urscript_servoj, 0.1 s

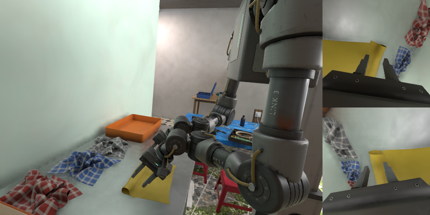R joints 4 7 -63 94 53 -60 -82, 417 -51 50, 58 4 -81, -81 -6 -58, 41. L joints -6 9 -49 102 54 -57 -90, 402 135 50, 58 4 -81, 81 6 58, 41. Torso joints 915. Base. Camera 201 670 452, 25 -94 -21, -96 -27 8
servoj([0.0746, 0.1260, -1.1060, 1.6444, 0.9185, -1.0457, -1.4344]) # right
rq_move(160) # right
servoj([-0.0977, 0.1626, -0.8621, 1.7781, 0.9452, -0.9865, -1.5666]) # left
rq_move(160) # left
set_torso([0.915])
set_base([0.000, 0.000, 0.0000])

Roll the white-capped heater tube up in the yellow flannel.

servoj([0.1049, 0.0898, -1.0085, 1.6392, 0.8152, -1.2273, -1.4400]) # right
rq_move(151) # right
servoj([-0.0364, 0.1417, -0.8108, 1.7747, 0.9261, -1.1969, -1.6028]) # left
rq_move(151) # left
set_base([0.000, 0.000, -0.0002])
